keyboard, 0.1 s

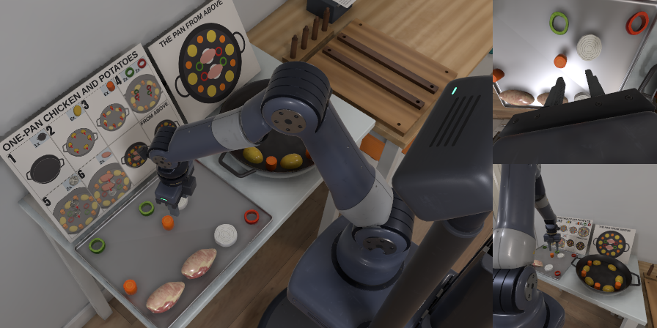R -148 1124 647, 0 100 0, 32 0 95, 42. Base. Camera 2072, 1 83 56, 100 -1 0

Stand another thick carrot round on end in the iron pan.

> a7 f6 s4
